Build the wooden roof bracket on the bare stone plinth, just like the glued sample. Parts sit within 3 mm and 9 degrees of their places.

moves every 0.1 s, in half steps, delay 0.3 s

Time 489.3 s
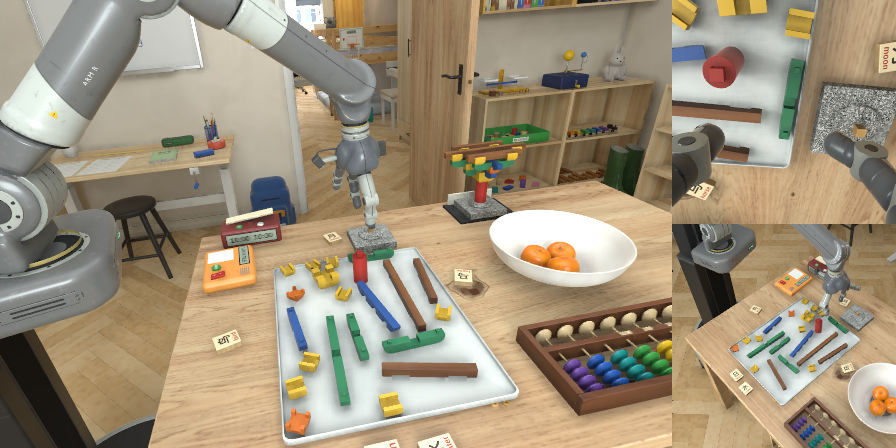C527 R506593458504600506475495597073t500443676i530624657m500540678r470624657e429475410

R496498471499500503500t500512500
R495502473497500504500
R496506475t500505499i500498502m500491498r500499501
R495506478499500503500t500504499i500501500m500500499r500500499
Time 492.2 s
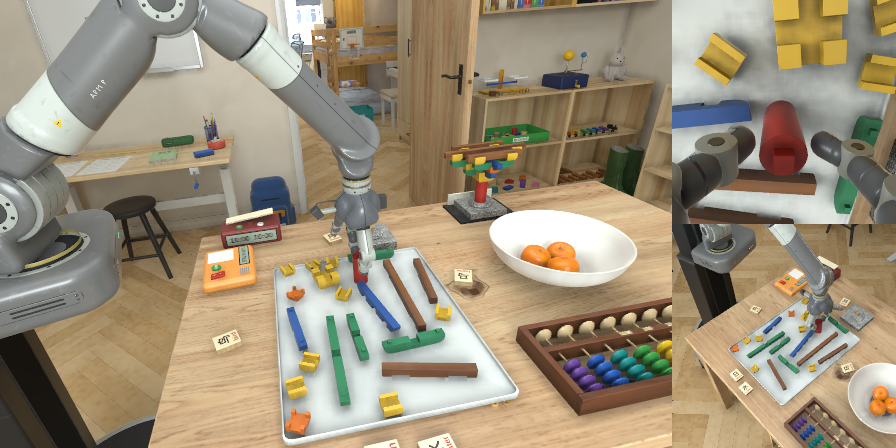C527 R502617442499600504476496597042t500466676i530622660m500531678r470624658e437482406

Rt500504500m500495500
Rm500499500
Rt500505498i500502498m500488496r500500499
Rt500513496i500499501m500479492r500497503
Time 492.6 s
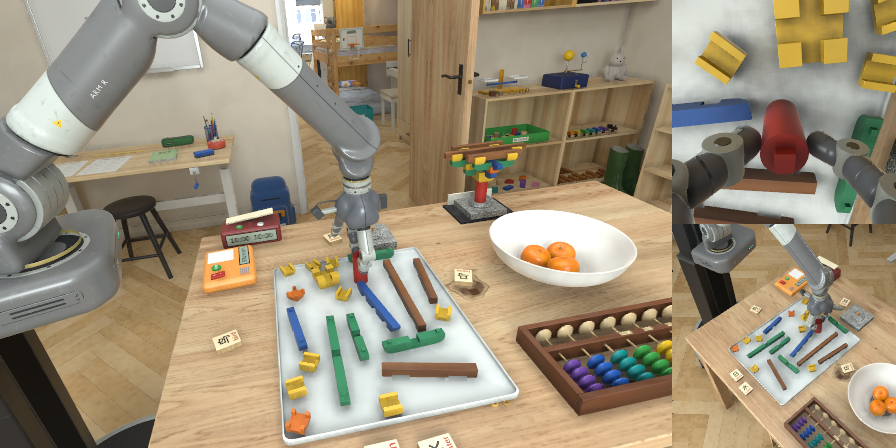C527 R502617442499600504476496597031t500472676i530621661m500527678r470623659e437482406

Rt500517494i500495504m500473489r500493506
Rt500517494i500493506m500475490r500492506
Rt500518493i500492506m500475490r500492506
Rt500517494i500493505r500493505
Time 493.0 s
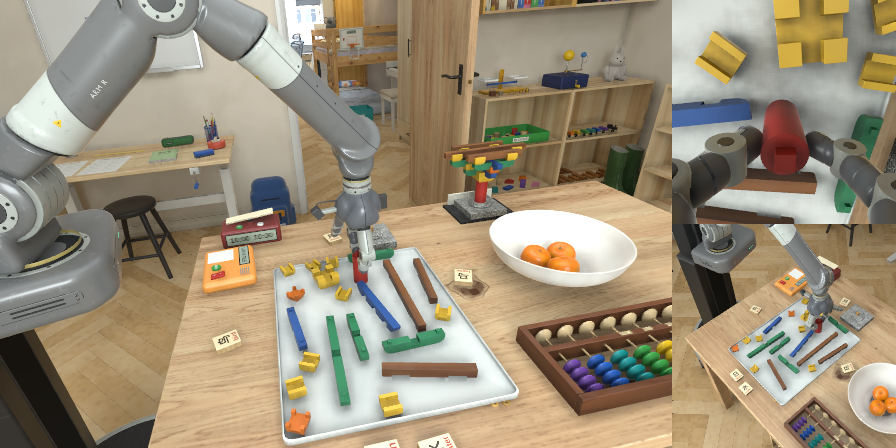C527 R502617442499600504476496597028t500473676i530619662m500524678r470620661e437482406

Ri500495503m500475491r500493505
Rr500494504
R500496500
R500478500i500504498r500499500
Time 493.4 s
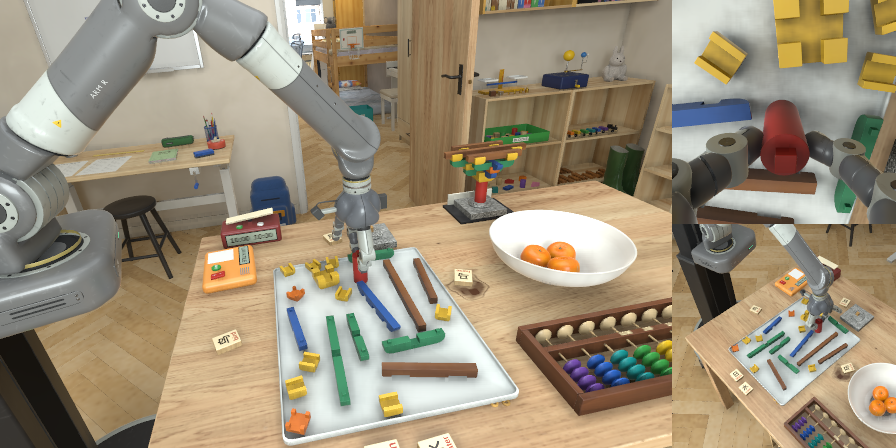C527 R502617442499600504476496597027t500474675i530610669m500524677r470612668e437482406

R499458503m500476491r500499500
R501438515t500516495r500498501
R507428535r500495503
R515442571501502502500i500499500r500495503
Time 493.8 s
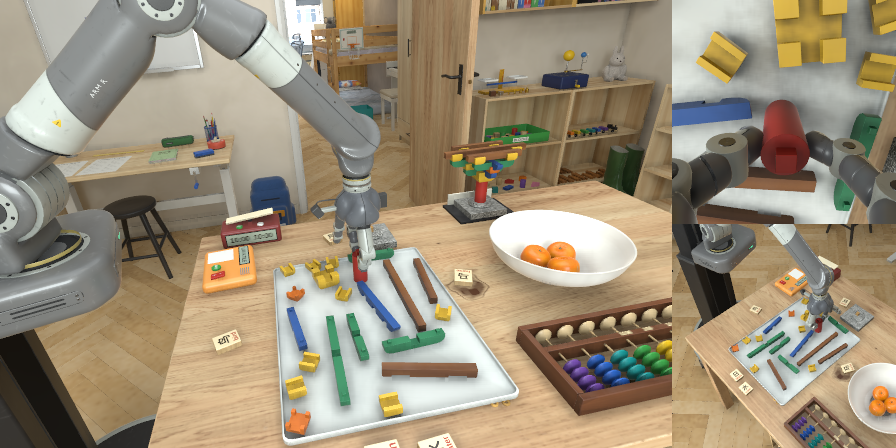C527 R502615442499600504476496597027t500474675i530603673m500524678r470606672e436481405

R521466602
R525486618498504501500t500515495i500498501m500477492
R525496618i500495503
R521502611500502500500i500494503m500478492
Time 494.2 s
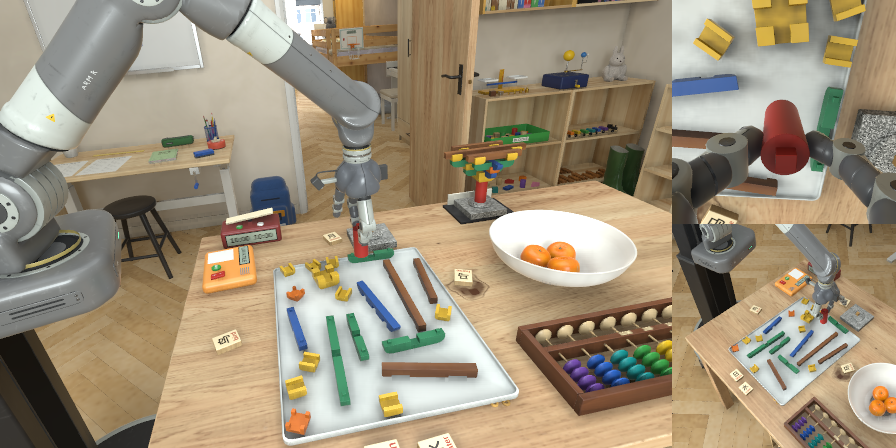C527 R504601451499600505477495597027t500474675i530607671m500524678r470602674e433477408

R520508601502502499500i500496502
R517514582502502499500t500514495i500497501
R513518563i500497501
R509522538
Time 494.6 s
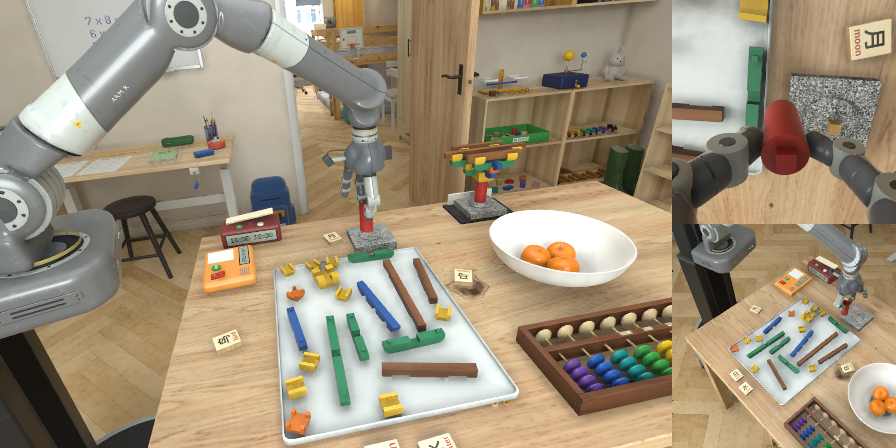C527 R509599476498600503479496598027t500474675i530603673m500524678r470600674e437488422

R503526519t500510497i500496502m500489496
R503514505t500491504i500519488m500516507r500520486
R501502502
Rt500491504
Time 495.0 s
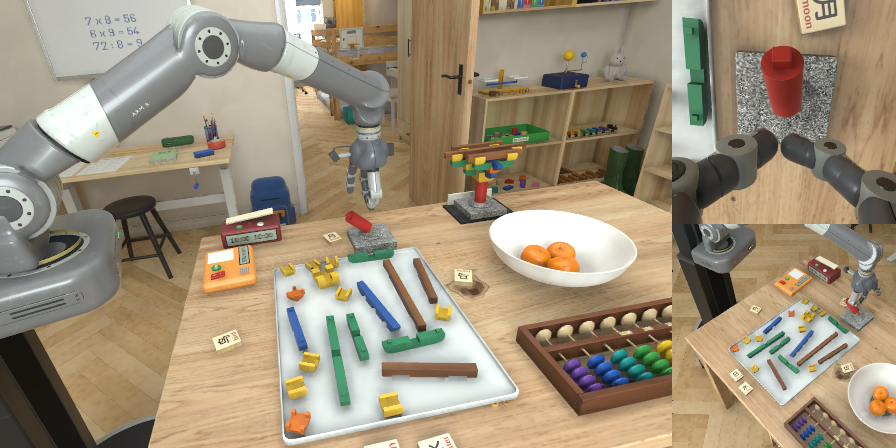C527 R512603491498600503480496598000t500485672i530598675m500506671r470600674e441499432

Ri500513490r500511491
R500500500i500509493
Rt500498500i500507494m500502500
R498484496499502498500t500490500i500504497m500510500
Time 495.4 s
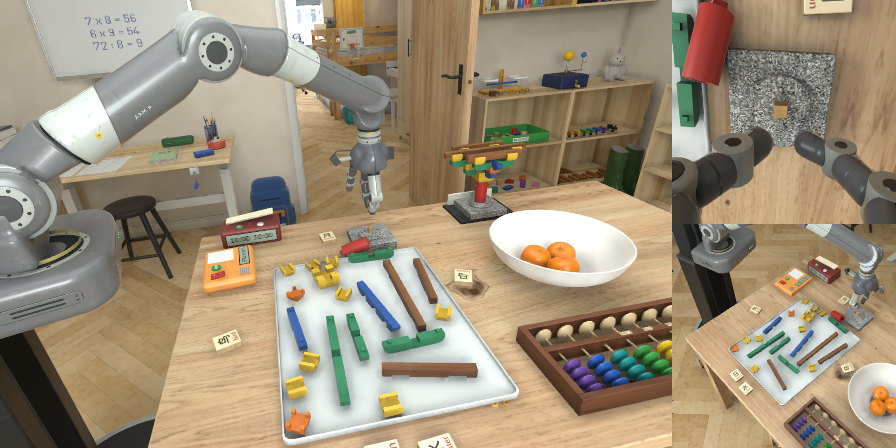C527 R512605492499600504480496598018t500478675i530615665m500520678r470618662e441500432

R496462488496506497500t500490500m500510500
R486476462491516491500
R476514429487528484500
R474540421487530484500
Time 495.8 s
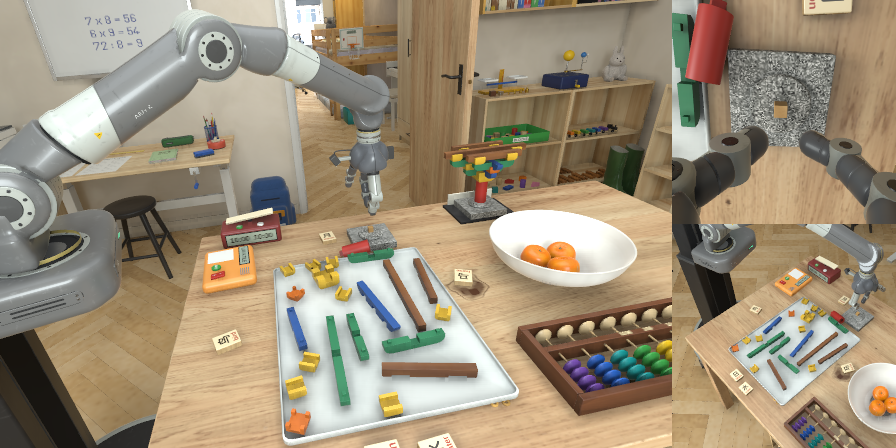C527 R512604492499600504481496598025t500475676i530624657m500523678r470624657e440499432

R477550431490526485500
R483550455492516489500
R490538478494508494500
R497524490
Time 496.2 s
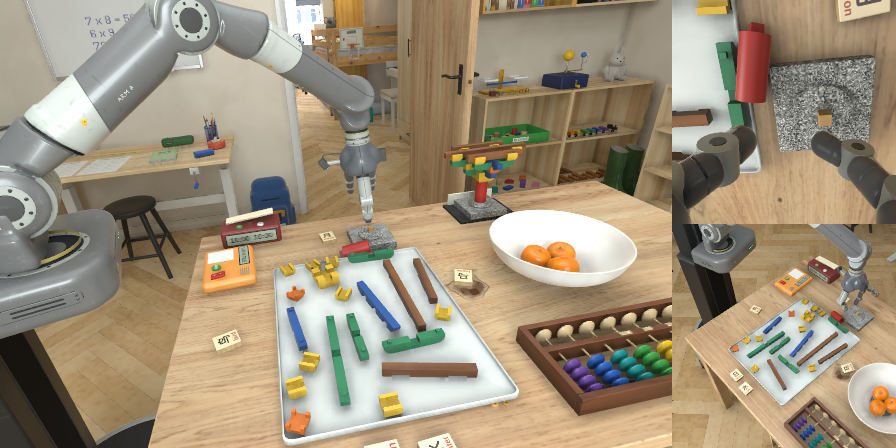C527 R508605479509600495499505600041t500467676i530625657m500531678r470624657e433488430

hold
hold
hold
R502512499500498500500
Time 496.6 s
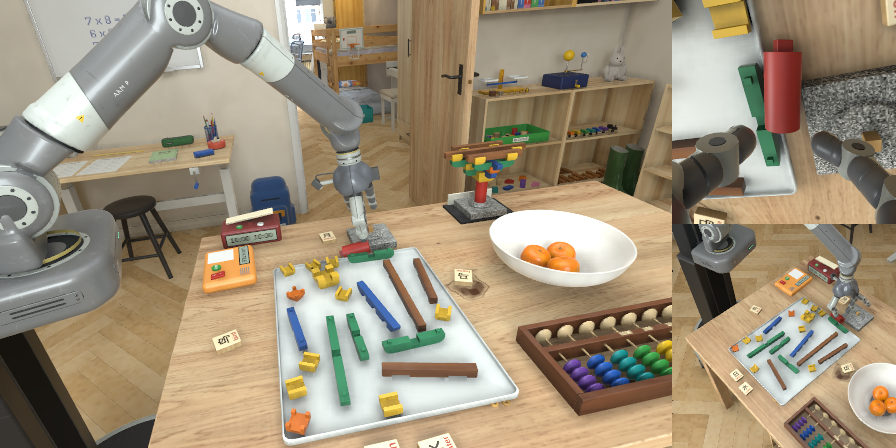C527 R506614472514599491507508599042t500466676i530625657m500531678r470624657e432487432

R503524496498496501500
R503530496499496503500
R504530498
R504526498500498500500
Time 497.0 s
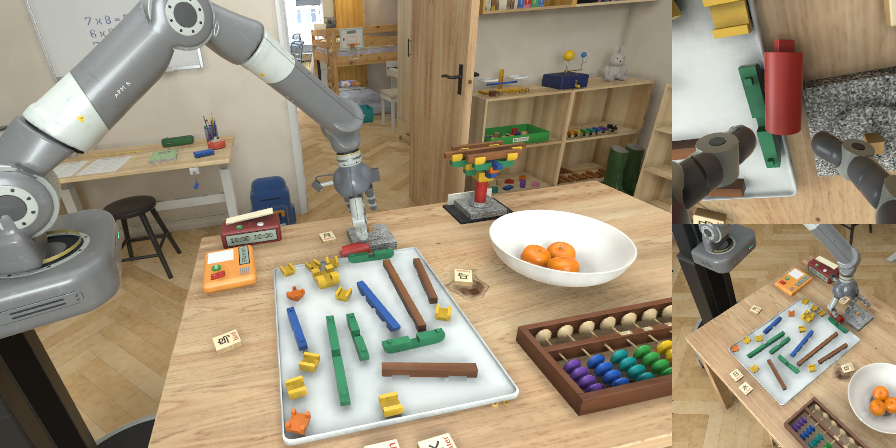C527 R506615472514599491507509599042t500466676i530625657m500531678r470624657e432488432

R502518499
R502510499
hold
hold
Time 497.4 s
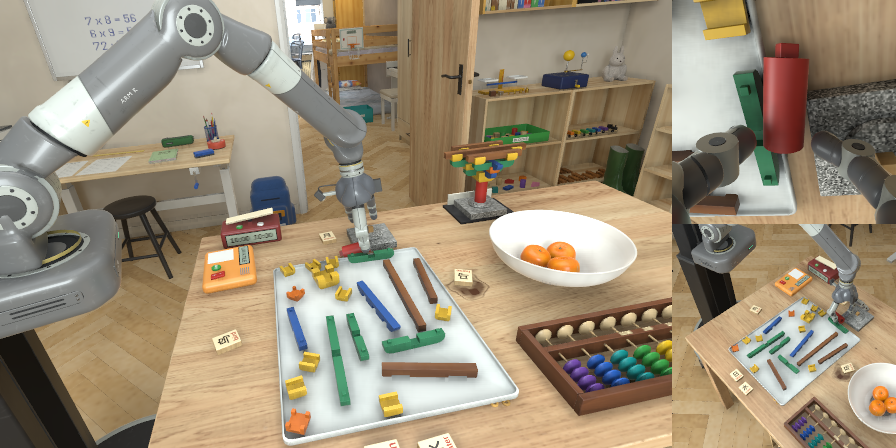C527 R507621471512599490504509599042t500466676i530625657m500531678r470624657e435492433

Rt500504500m500496500
Rt500505500m500495500
Rt500505500
Rt500505500m500495500
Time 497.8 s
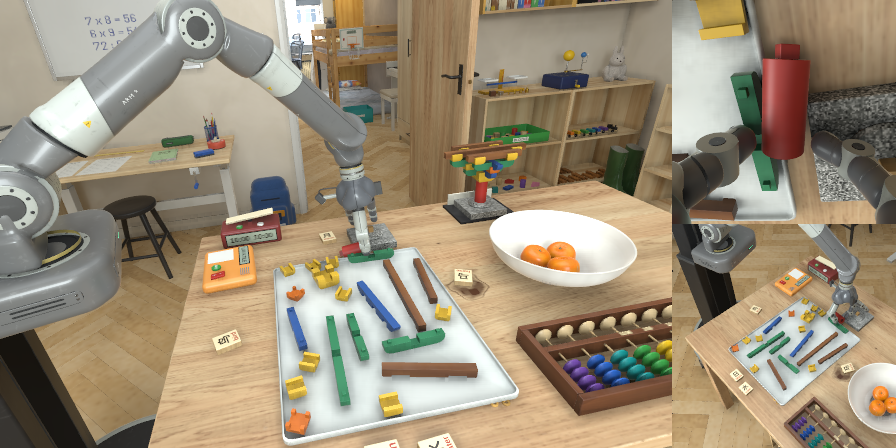C527 R507622471513599490504509599041t500466676i530625657m500531678r470624657e435493433

Rt500505500m500495500
Rt500500499m500495500
Rt500504499i500499501m500494498r500499501
Rt500506498i500496503m500491497r500494505
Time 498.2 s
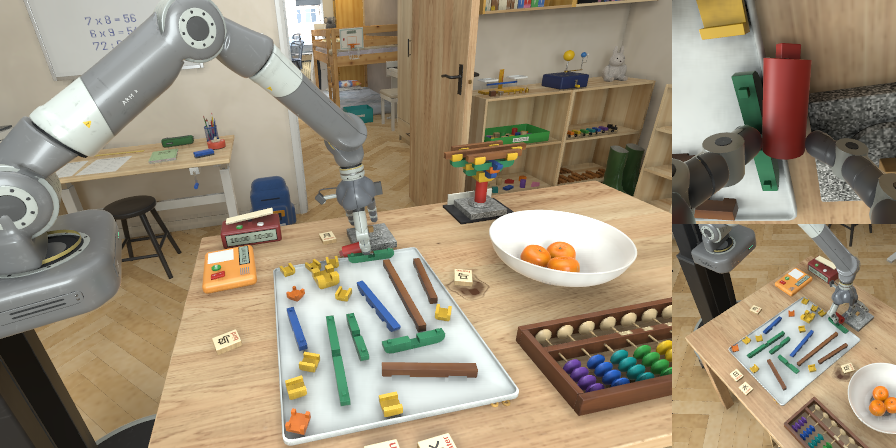C527 R507622471513599490504509599031t500471676i530625657m500526678r470624657e435493433

Rt500509498i500494505m500490497r500493506
Rt500509498i500494505m500489497r500492506
Rt500509497i500492506m500488496r500492506
Rt500510497i500492506m500486495r500492506
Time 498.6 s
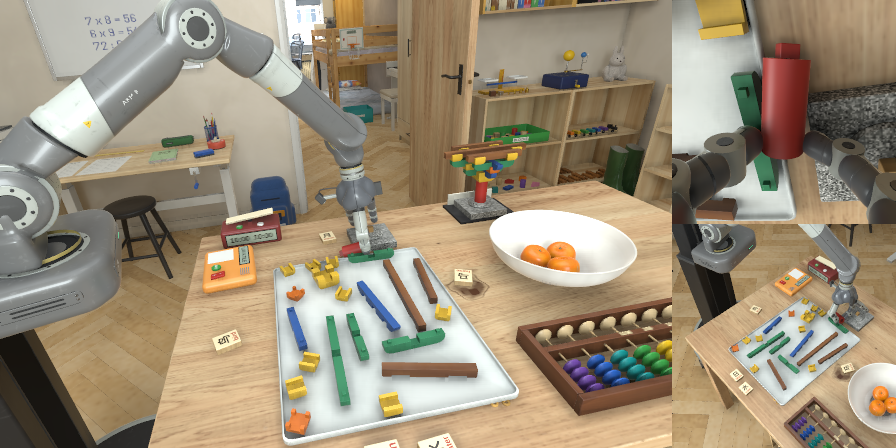C527 R507622471513599490504509599028t500473676i530622659m500524678r470622660e435493433

Ri500492506m500485495r500493505
R500496500t500511497i500492505m500483495r500492505
R500478500t500512497i500493504m500482494r500493504
R501458497t500513496i500494504m500481493r500493504
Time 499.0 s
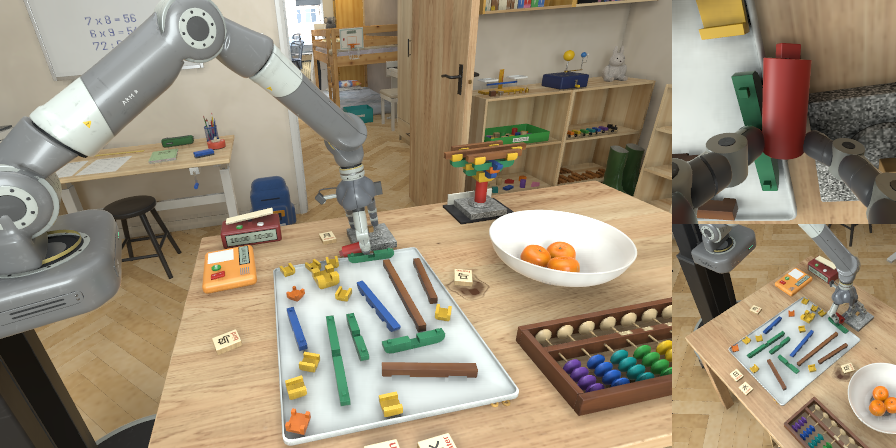C527 R507622471513599490504509599027t500474676i530614666m500524678r470612667e435493433

R502436487501496506500i500493504m500480493r500493504
R505430472504490512500i500492504r500492504
R516462441509486520500t500512496i500494503m500481493r500493504
R524506413512480527500i500495503m500482493r500495503
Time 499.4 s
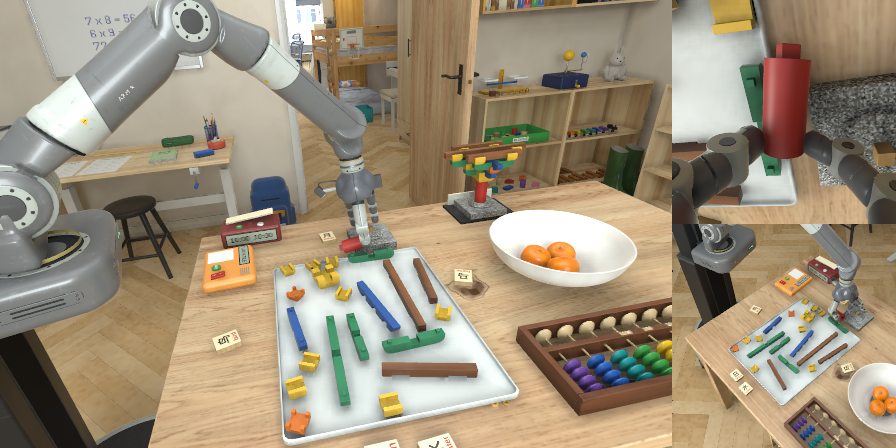C527 R507616471512599490503509600026t500474676i530606671m500524678r470604671e434490432

R525536407512480527500t500511496i500495502m500483494r500496502
R520548419511484521500
R511556453508490514500
R504558482
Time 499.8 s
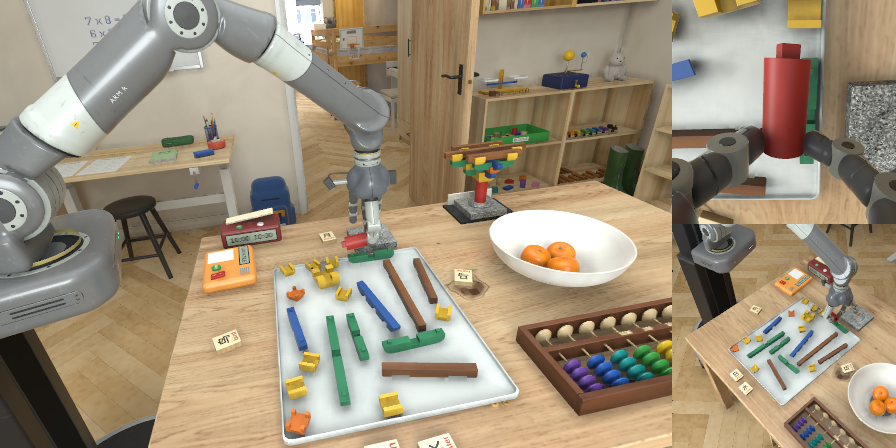C527 R511611456498600498490502599026t500474676i530599675m500524678r470597676e438488419

R500546496
R499528498t500508498m500487496
R502512499t500503499m500496499
Rt500499500m500501500
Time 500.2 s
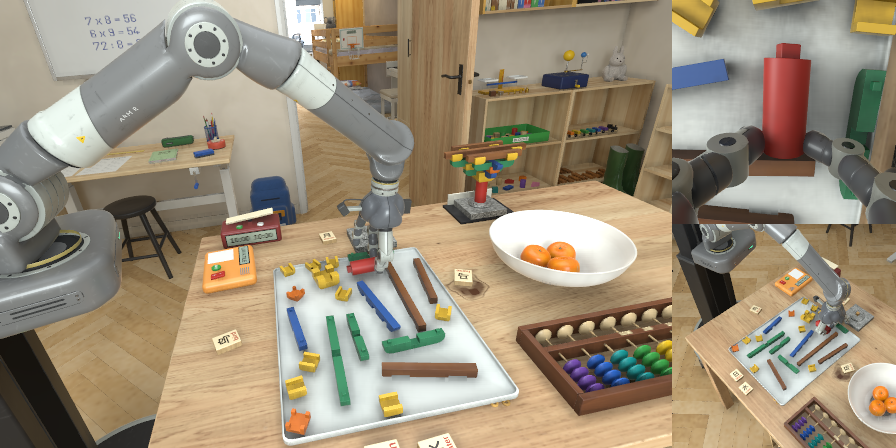C527 R512623448489599502483496599026t500474676i530595676m500524678r470595676e447497410

R500504500t500498500m500502500
Rt500496500m500503500
Rt500496500m500504500
Rt500493500i500514493m500506500r500515492
Rt500495500i500517491m500504500r500520489
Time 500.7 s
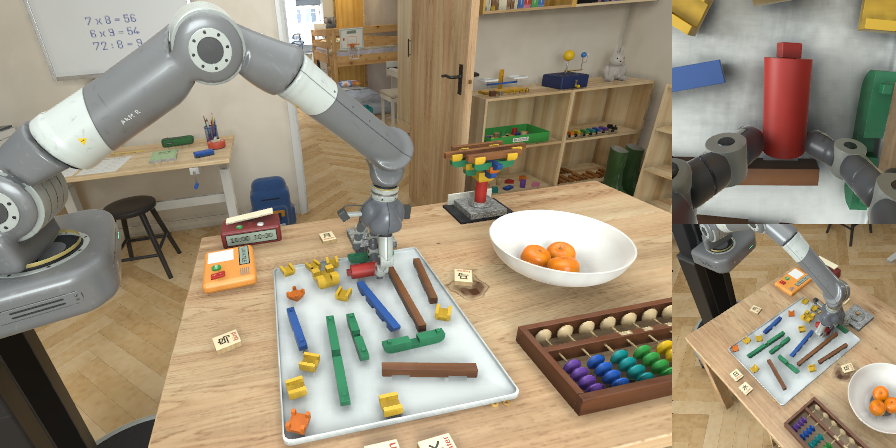C527 R513625448489599502484497599030t500473676i530595676m500526678r470595676e449498411

Rt500497500i500521488r500523485
Ri500518488r500516489
Ri500513490r500511491
Ri500507494
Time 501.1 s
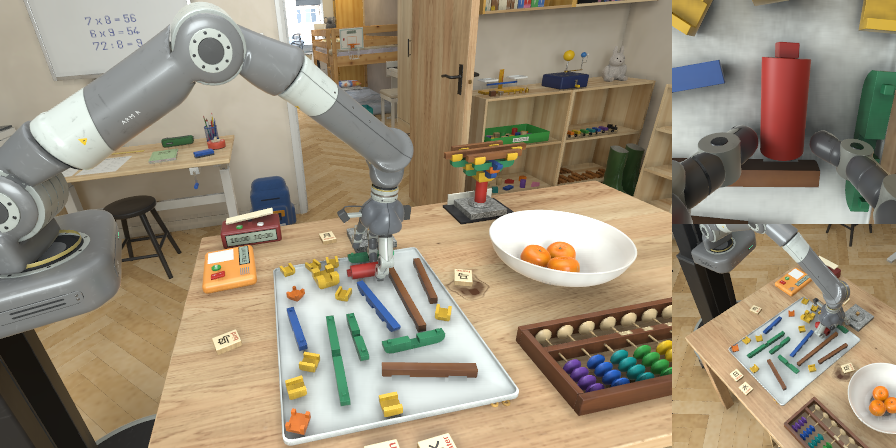C527 R513625448489599502484497599041t500467676i530605671m500531678r470606671e449499411

R500498500i500504496r500503497
R502486499r500505496
R503474501i500504496r500505496
R504466500i500503497r500504496
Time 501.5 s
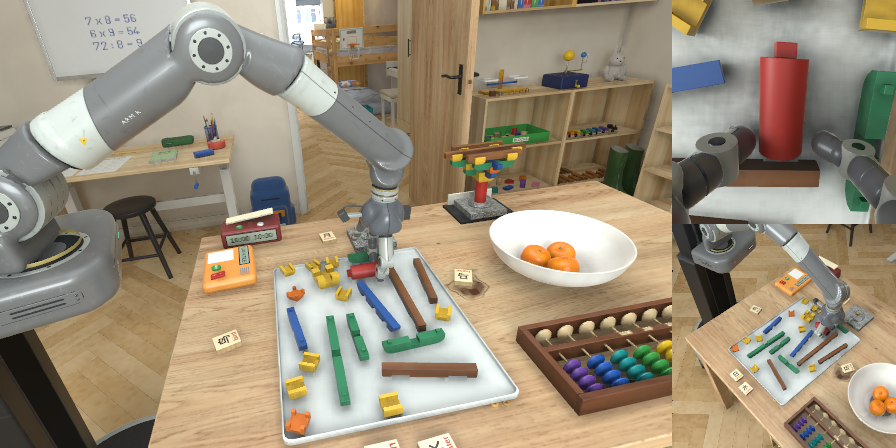C527 R513625448489599502484497599042t500466676i530621660m500531678r470621660e449499411

R504464500r500501499
R502470499r500501499
R502478499i500503497r500503497
R502488499r500503497
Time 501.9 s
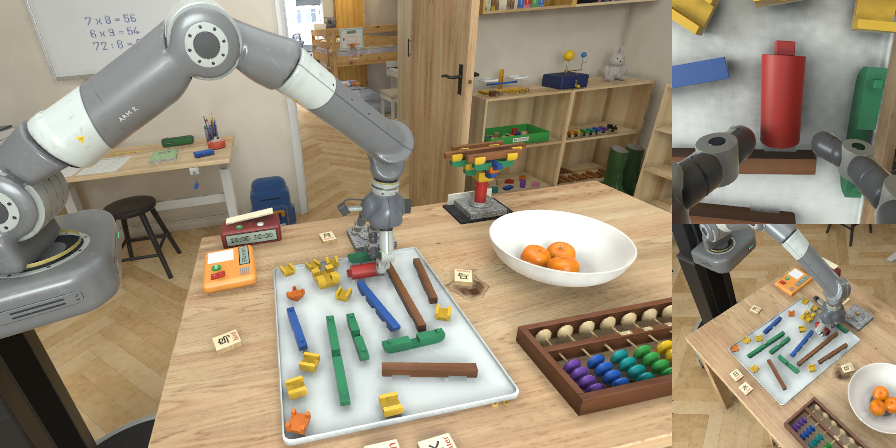C527 R513620448489599502484496599042t500466676i530621660m500531678r470624658e447496410

hold
Ri500503497
hold
R498498501i500503497
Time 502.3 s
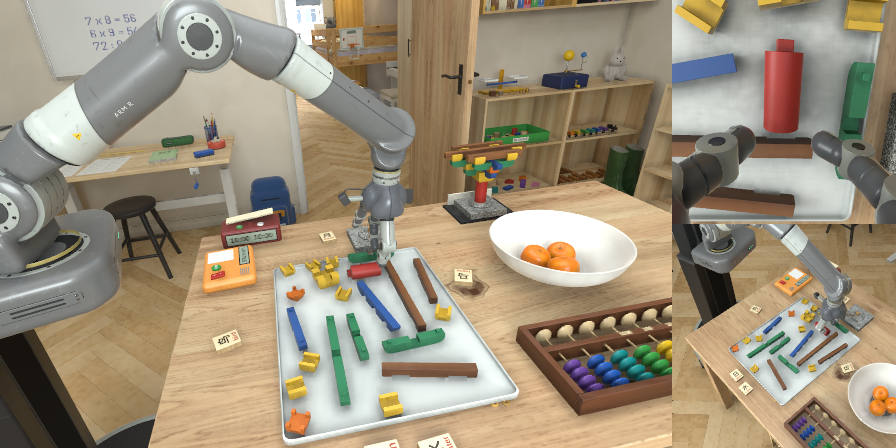C527 R514615448489599502484497599042t500466676i530619662m500531678r470623659e446494410

R497488499503500494500i500503497
R492480498505500484500i500503497
R483482493506500474500
R474494494508500464500i500505496
R472502495511502460500
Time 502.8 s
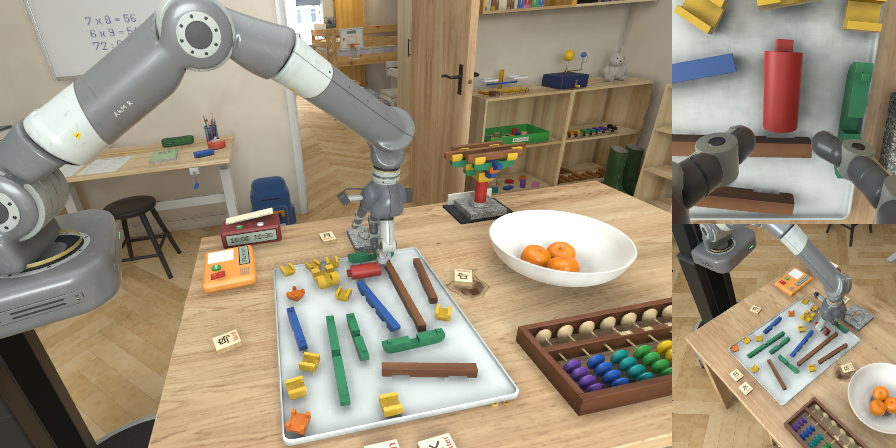C527 R514615448491600503484496599042t500466676i530617664m500532678r470622659e445492409

R474506494511502460500
R476512493511502460500i500505496
R478514496510500463500i500505496
R480512497507500467500
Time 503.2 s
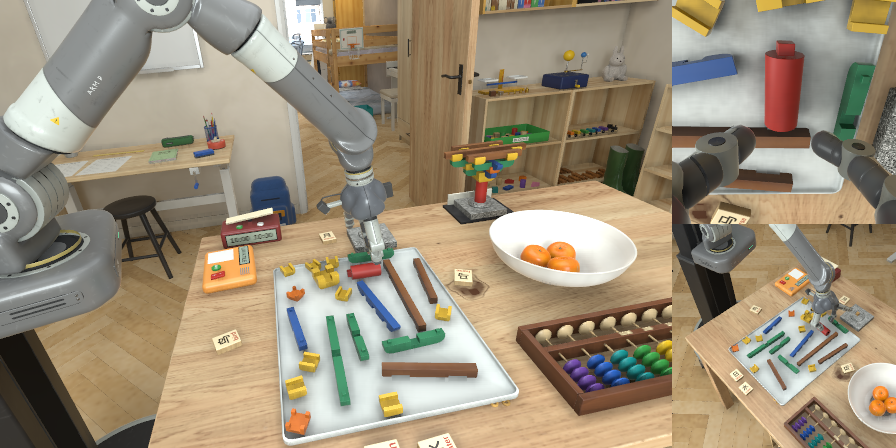C527 R509613446516598509483494598042t500466676i530618663m500532678r470622659e434478406

R480512497508500468500
R480514497508502468500i500502498e467506579
R483516493506502469500e477518576
R489518492504500478500e491522559
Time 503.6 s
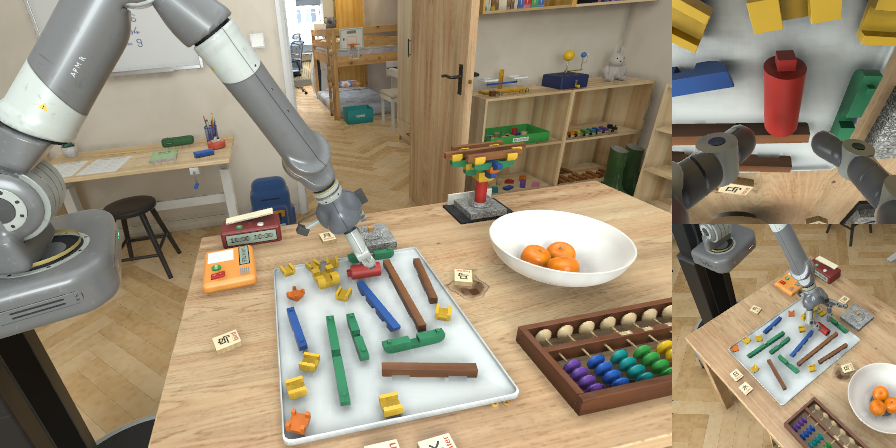C527 R505615445542589515482492598042t500466676i530623658m500532678r470622659e424472414

R492518498501500486500e501520540
R497512499e501512522
hold
hold
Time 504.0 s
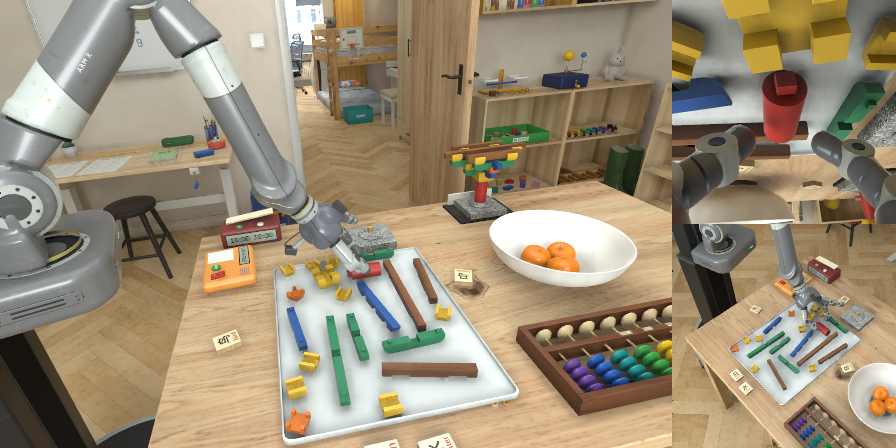C527 R502618445559578520481490598042t500466676i530623659m500532678r470622659e419475428

hold
R511514503
R522528507499502498500
R526532506
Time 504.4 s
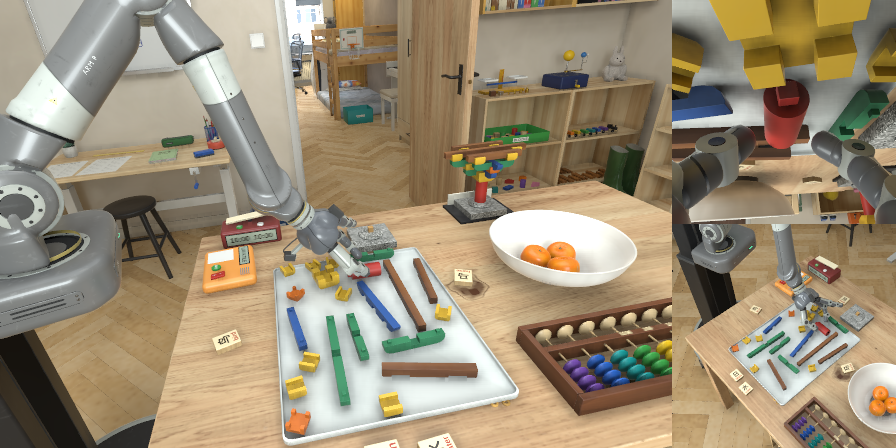C527 R501620444562576520481491598042t500466676i530623659m500532678r470622659e420476431

R522524507
R511512503500500500500
hold
hold
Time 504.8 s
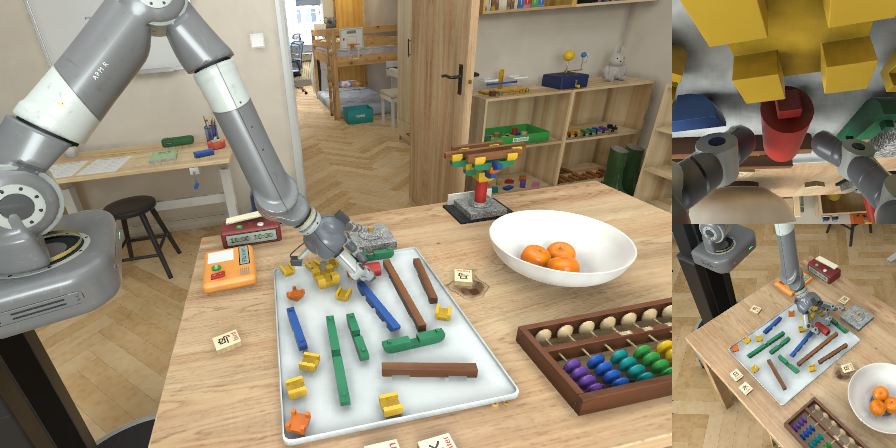C527 R505625446562576519481491598042t500466676i530623659m500532678r470622659e423481434

Rt500504500i500502498m500495500r500503498
Rt500510500
Rt500507500m500494500
Rt500505500m500494500
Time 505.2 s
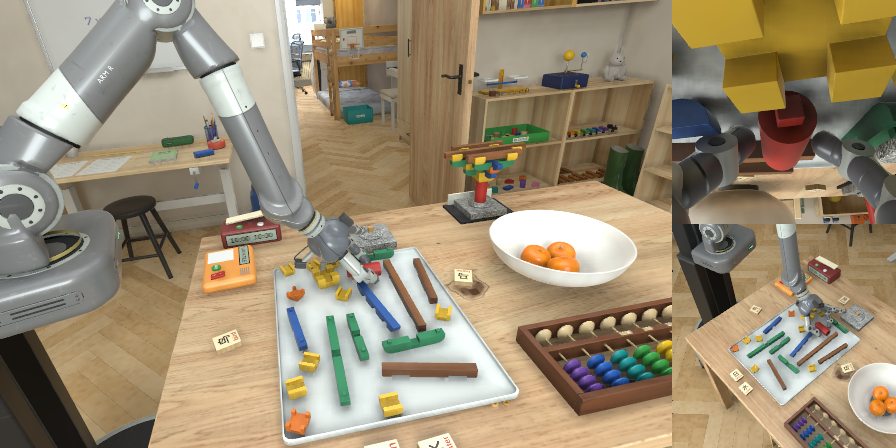C527 R507626446562576519481491598042t500466676i530623659m500531678r470622659e425483435

Rt500499500m500498500
Rt500507498i500501499m500490497r500498502
Rt500514495i500497502m500480492r500493506
Rt500519493i500494505m500474489
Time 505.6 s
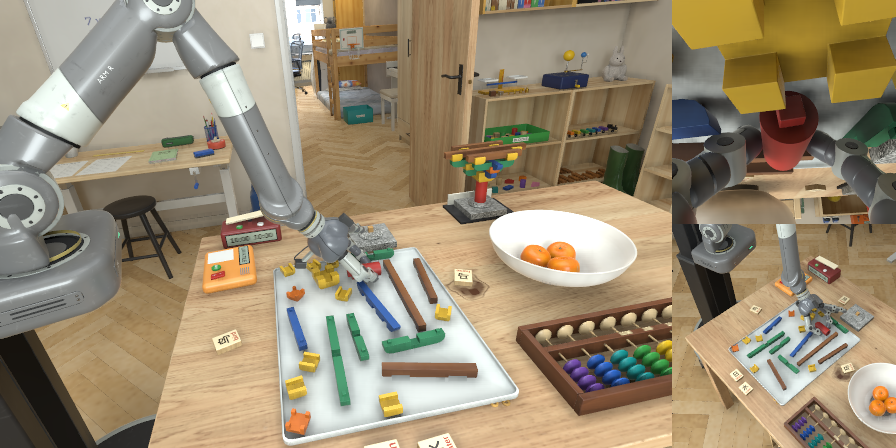C527 R506626446562576519481491598031t500472676i530622659m500526679r470624657e425483435

Rt500513496i500492506m500483494r500492506
Rt500508498i500493505m500490497r500492506
Rr500492506
Ri500499501r500492505
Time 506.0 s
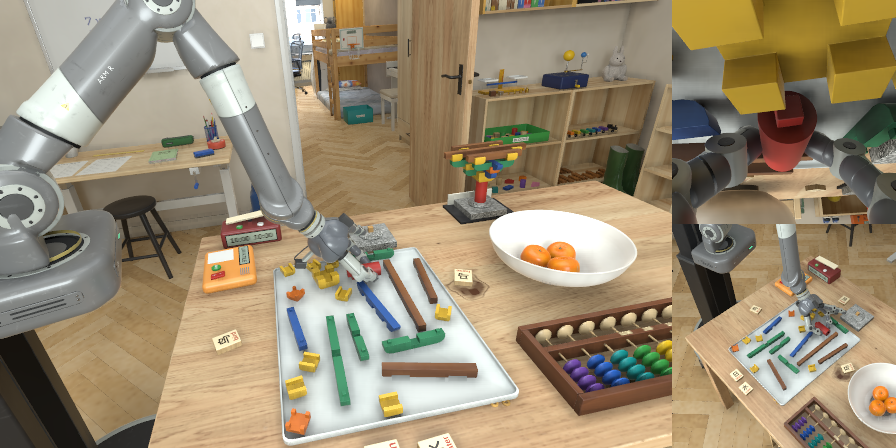C527 R507626446562576519481491598028t500473675i530615665m500524677r470619662e425483435

Ri500501499r500492505
R500496500r500492505
R500476500r500492505
R500452500501500502500i500497502r500492505
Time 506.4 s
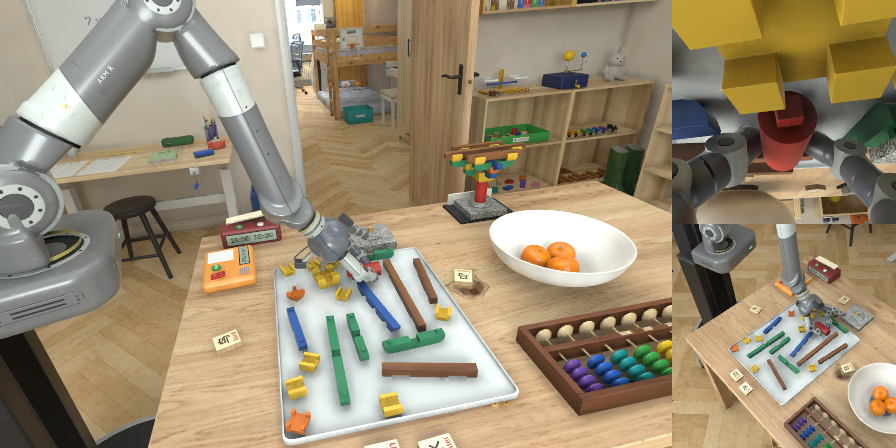C527 R507626446562576519481491598029t500473676i530607671m500525678r470609669e425483435

R500432504510506506500i500495503r500494503
R502424512519512510500t500509497m500488496
R504442520526516515500i500498501
R504466529533520519500t500511496i500499501m500485495r500498501
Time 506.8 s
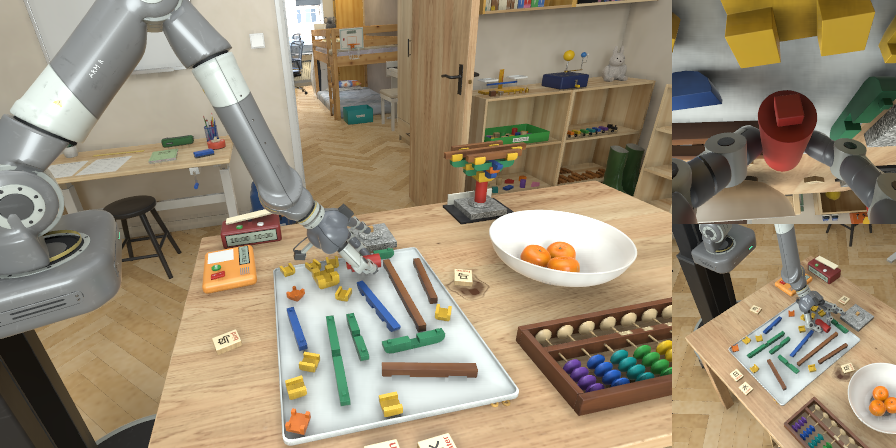C527 R506619446562576519482490598029t500473676i530607671m500525678r470600674e422479432

R505482531535520520500t500513496i500499501m500481494r500497501
R507486530534520521500t500515495i500499500m500479492
R506490528533520523500t500517494i500503498m500476491
R504494529534522525500t500518494i500503498m500474490
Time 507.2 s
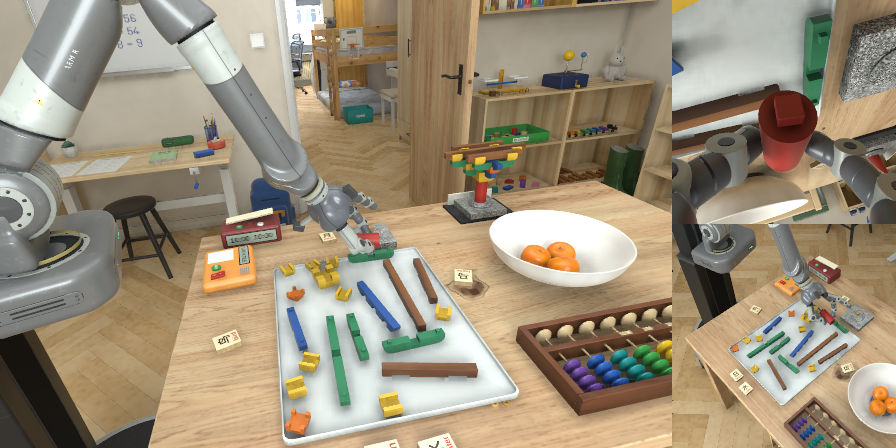C527 R507608452556578528498468595028t500473675i530604673m500525678r470597676e420470417

R504496529535522527500i500499500
R505496531536522529500t500517494i500498501m500475490
R507498530536524533500i500498501
R507498535539528538500t500516494i500497501m500476491
